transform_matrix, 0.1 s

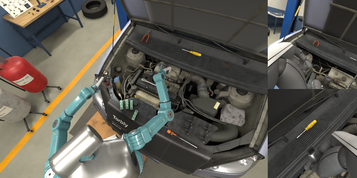R 557 -712 1108, 90 -19 -38, -28 -94 -20, 0, tips 8 52 119, 19 41 120, 6 45 62. L 532 -236 1167, -21 -86 -46, -96 27 -7, 18, tips 18 -24 107, 17 -70 108, 7 -43 74. Base. Camera -35 -241 2006, 46 -13 -88, -38 -92 -7
right matrix: 0.324 -0.278 0.904 0.557 -0.283 -0.941 -0.187 -0.712 0.903 -0.195 -0.384 1.108; gripper: 0.000; thumb: 0.008 0.052 0.119; index: 0.019 0.041 0.120; middle: 0.006 0.045 0.062
left matrix: -0.179 -0.961 -0.209 0.532 -0.428 0.267 -0.864 -0.236 0.886 -0.065 -0.459 1.167; gripper: 0.018; thumb: 0.018 -0.024 0.107; index: 0.017 -0.070 0.108; middle: 0.007 -0.043 0.074
base: 0.000 0.000 0.000

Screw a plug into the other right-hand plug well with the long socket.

right matrix: 0.326 -0.278 0.904 0.558 -0.283 -0.941 -0.187 -0.711 0.902 -0.194 -0.385 1.109; thumb: 0.014 0.052 0.119; index: 0.018 0.045 0.122; middle: 0.006 0.045 0.063
left matrix: -0.179 -0.961 -0.209 0.532 -0.427 0.267 -0.864 -0.236 0.886 -0.065 -0.459 1.167; thumb: 0.017 -0.024 0.107; index: 0.017 -0.069 0.108; middle: 0.007 -0.044 0.073
